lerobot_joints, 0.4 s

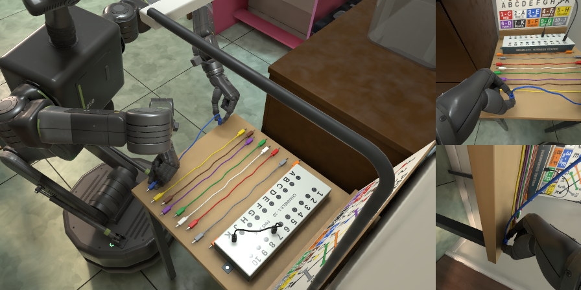R joints 108 -11 -125 112 90 -115 113, 321 -105 12, -25 -81 -53, 97 -25 -7, 2, tips 15 36 125, 15 61 127, 7 44 74, -10 40 66, -21 39 60. L joints 94 75 -97 136 52 -41 85, 421 163 69, -2 -52 -85, -100 4 0, 0, tips 15 -37 124, 16 -59 126, 7 -45 62, -10 -43 56, -22 -42 51. Torso joints 176. Base. Camera 714 -543 900, -24 57 -79, 92 39 0
{"right_j1.pos": 107.9, "right_j2.pos": -10.7, "right_j3.pos": -125.0, "right_j4.pos": 111.7, "right_j5.pos": 89.7, "right_j6.pos": -115.3, "right_j7.pos": 113.5, "right_grip.pos": 2, "right_thumb_x.pos": 14.9, "right_thumb_y.pos": 36.0, "right_thumb_z.pos": 124.6, "right_index_x.pos": 15.2, "right_index_y.pos": 61.4, "right_index_z.pos": 126.6, "right_middle_x.pos": 6.7, "right_middle_y.pos": 43.7, "right_middle_z.pos": 73.9, "right_ring_x.pos": -10.1, "right_ring_y.pos": 40.2, "right_ring_z.pos": 65.8, "right_little_x.pos": -21.2, "right_little_y.pos": 38.7, "right_little_z.pos": 59.9, "left_j1.pos": 93.7, "left_j2.pos": 75.2, "left_j3.pos": -96.8, "left_j4.pos": 136.2, "left_j5.pos": 51.7, "left_j6.pos": -41.3, "left_j7.pos": 84.6, "left_grip.pos": 0, "left_thumb_x.pos": 15.5, "left_thumb_y.pos": -36.7, "left_thumb_z.pos": 124.5, "left_index_x.pos": 16.1, "left_index_y.pos": -58.8, "left_index_z.pos": 125.9, "left_middle_x.pos": 6.7, "left_middle_y.pos": -45.3, "left_middle_z.pos": 62.4, "left_ring_x.pos": -10.1, "left_ring_y.pos": -42.8, "left_ring_z.pos": 55.9, "left_little_x.pos": -21.8, "left_little_y.pos": -41.6, "left_little_z.pos": 51.3, "t1.pos": 175.9, "forward.pos": 0.0, "left.pos": 0.0, "turn_left.pos": 0.0}

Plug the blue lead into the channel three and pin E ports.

{"right_j1.pos": 108.4, "right_j2.pos": -9.9, "right_j3.pos": -124.3, "right_j4.pos": 112.8, "right_j5.pos": 89.5, "right_j6.pos": -114.6, "right_j7.pos": 113.9, "right_grip.pos": 0, "right_thumb_x.pos": 16.7, "right_thumb_y.pos": 52.2, "right_thumb_z.pos": 118.6, "right_index_x.pos": 18.8, "right_index_y.pos": 42.0, "right_index_z.pos": 119.2, "right_middle_x.pos": 6.7, "right_middle_y.pos": 43.7, "right_middle_z.pos": 71.4, "right_ring_x.pos": -10.1, "right_ring_y.pos": 40.2, "right_ring_z.pos": 63.3, "right_little_x.pos": -20.7, "right_little_y.pos": 38.7, "right_little_z.pos": 57.3, "left_j1.pos": 93.7, "left_j2.pos": 75.2, "left_j3.pos": -96.8, "left_j4.pos": 136.3, "left_j5.pos": 51.7, "left_j6.pos": -41.3, "left_j7.pos": 84.6, "left_grip.pos": 0, "left_thumb_x.pos": 16.4, "left_thumb_y.pos": -46.9, "left_thumb_z.pos": 121.4, "left_index_x.pos": 17.3, "left_index_y.pos": -47.6, "left_index_z.pos": 122.5, "left_middle_x.pos": 6.6, "left_middle_y.pos": -45.3, "left_middle_z.pos": 62.3, "left_ring_x.pos": -10.4, "left_ring_y.pos": -42.2, "left_ring_z.pos": 56.4, "left_little_x.pos": -21.1, "left_little_y.pos": -40.7, "left_little_z.pos": 52.0, "t1.pos": 175.8, "forward.pos": 0.0, "left.pos": 0.0, "turn_left.pos": 0.0}
